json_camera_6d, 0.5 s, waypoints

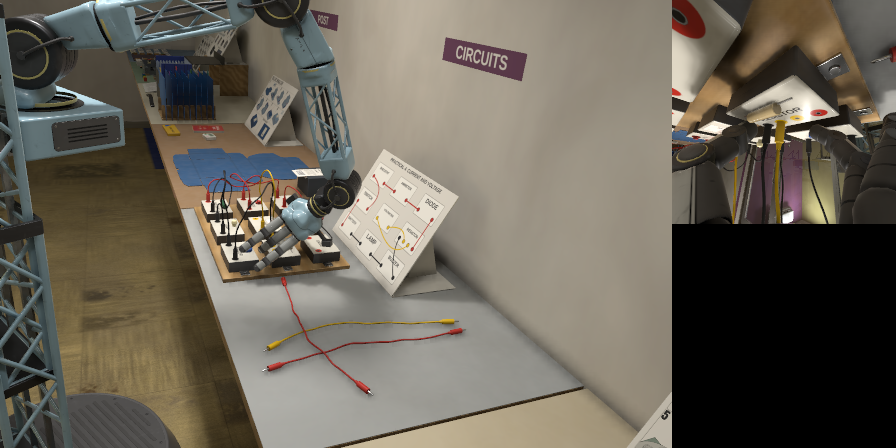R -172 46 1517, -68 49 55, -41 37 -84, 70, tips 0 -48 174, 30 124 157, 0 45 176, -30 125 157. Base. Camera 712, 8 -92 -39
{"arm": {"position": [-0.172, 0.046, 1.517], "rotation": [0.606, 0.794, 0.051, -0.409, 0.366, -0.836], "gripper": 0.070, "thumb": [0.000, -0.048, 0.174], "index": [0.030, 0.124, 0.157], "middle": [0.000, 0.045, 0.176], "ring": [-0.030, 0.125, 0.157]}, "base": [0.000, 0.000, 0.000]}

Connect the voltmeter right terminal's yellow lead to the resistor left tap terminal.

{"arm": {"position": [-0.159, 0.028, 1.506], "rotation": [0.602, 0.798, 0.032, -0.410, 0.344, -0.845], "gripper": 0.076, "thumb": [0.000, -0.051, 0.176], "index": [0.030, 0.124, 0.158], "middle": [0.000, 0.045, 0.177], "ring": [-0.030, 0.125, 0.157]}, "base": [0.000, 0.000, -0.001]}
